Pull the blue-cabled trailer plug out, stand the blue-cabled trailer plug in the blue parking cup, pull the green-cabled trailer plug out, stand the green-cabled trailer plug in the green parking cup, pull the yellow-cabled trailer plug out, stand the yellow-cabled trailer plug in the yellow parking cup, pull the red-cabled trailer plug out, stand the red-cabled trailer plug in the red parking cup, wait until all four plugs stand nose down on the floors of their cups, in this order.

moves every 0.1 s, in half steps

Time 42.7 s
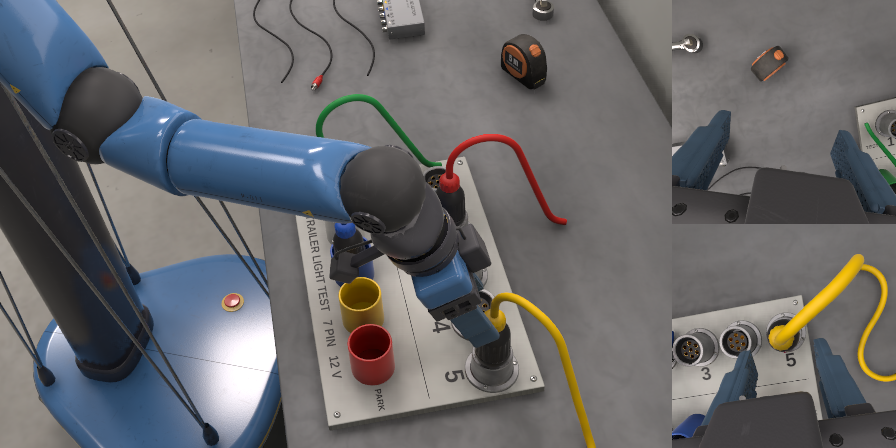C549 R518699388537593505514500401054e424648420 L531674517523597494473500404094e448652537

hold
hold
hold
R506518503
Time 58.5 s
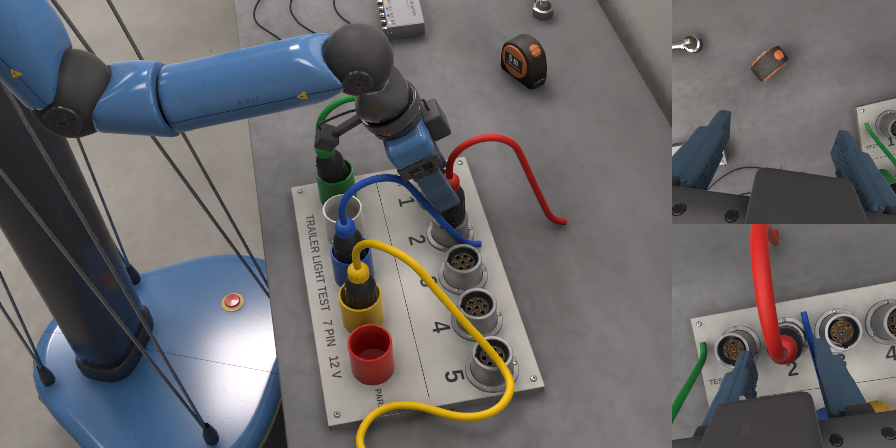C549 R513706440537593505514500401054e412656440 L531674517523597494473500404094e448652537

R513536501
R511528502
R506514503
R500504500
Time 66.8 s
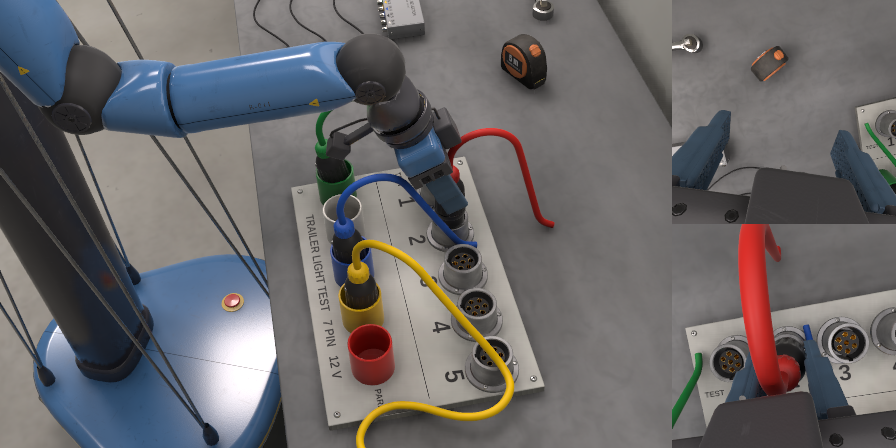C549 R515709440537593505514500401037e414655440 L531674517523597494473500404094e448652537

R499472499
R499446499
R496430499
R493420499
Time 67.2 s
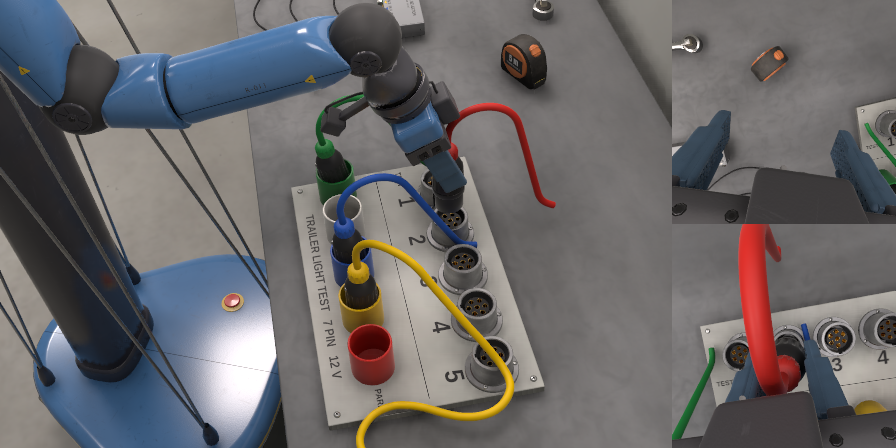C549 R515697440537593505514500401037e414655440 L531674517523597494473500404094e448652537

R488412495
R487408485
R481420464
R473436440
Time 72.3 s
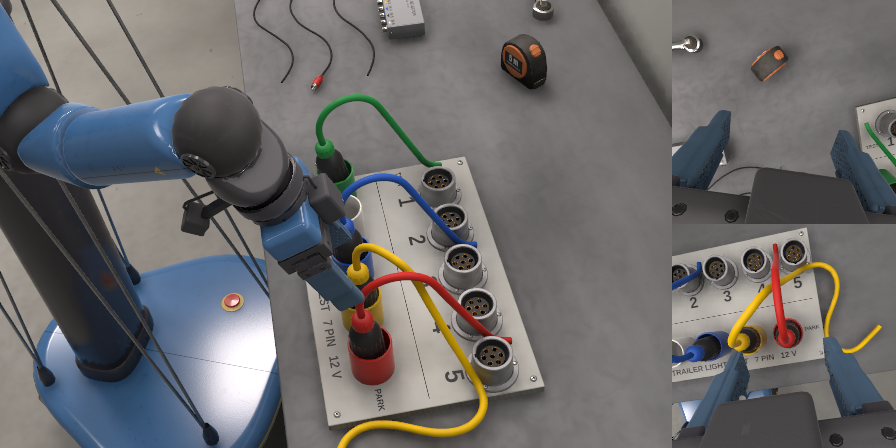C549 R484682392537593505514500401070e401658429 L531674517523597494473500404094e448652537

hold
hold
hold
hold
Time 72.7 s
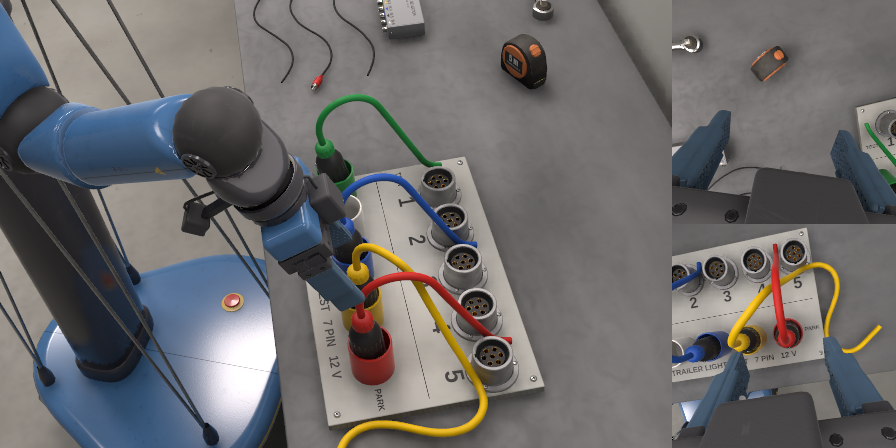C549 R484682391537593505514500401070e401658429 L531674517523597494473500404094e448652537

hold
hold
hold
hold
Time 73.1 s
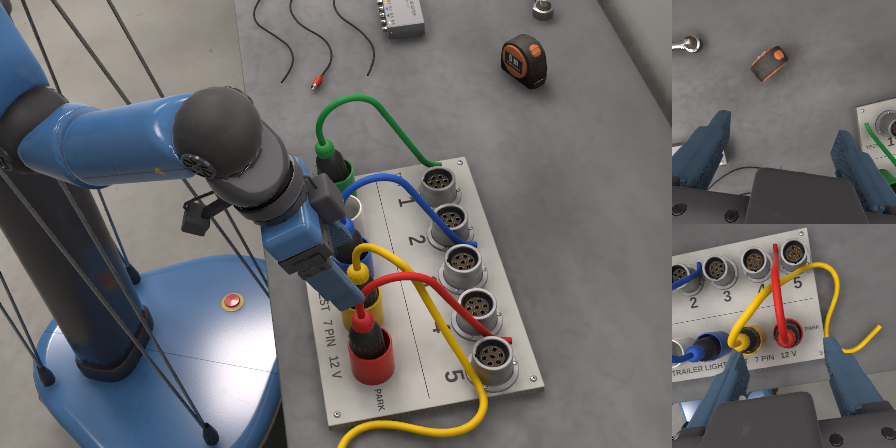C549 R484682391537593505514500401070e401658429 L531674517523597494473500404094e448652537

hold
hold
hold
hold
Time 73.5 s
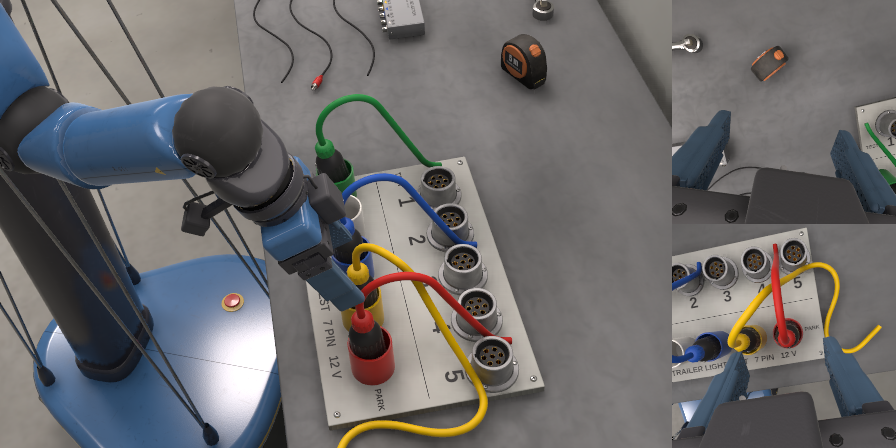C549 R484682391537593505514500401070e401658429 L531674517523597494473500404094e448652537

hold
hold
hold
hold
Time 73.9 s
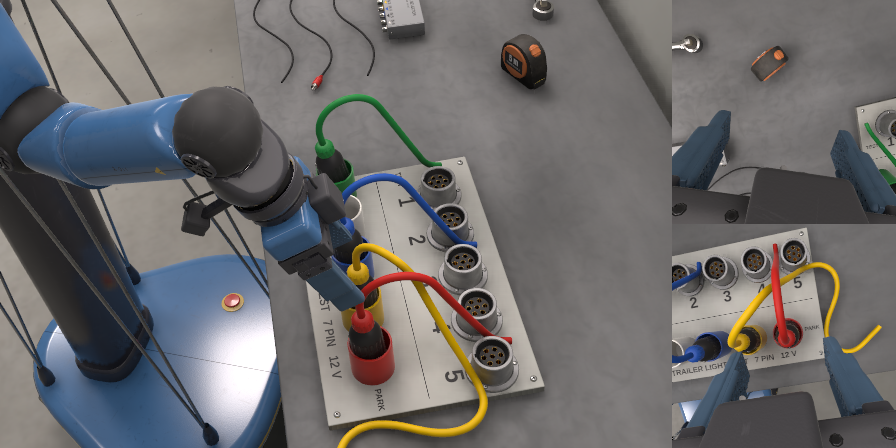C549 R484682392537593505514500401070e401658429 L531674517523597494473500404094e448652537

hold
hold
hold
hold
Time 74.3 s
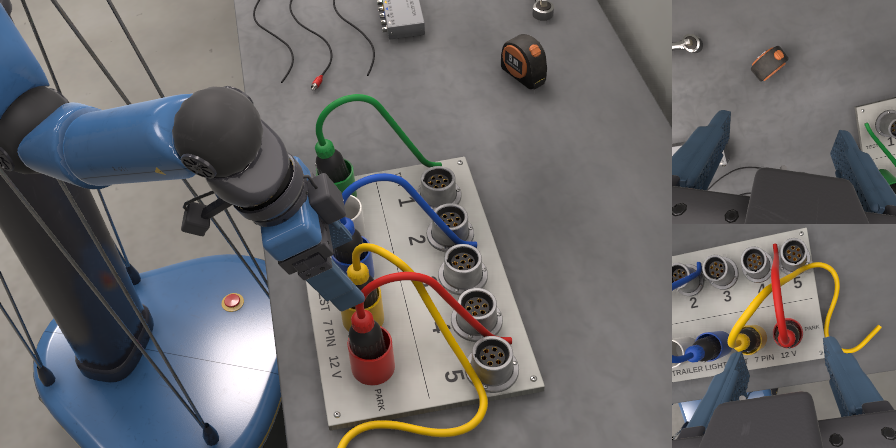C549 R484682392537593505514500401070e401658429 L531674517523597494473500404094e448652537

done
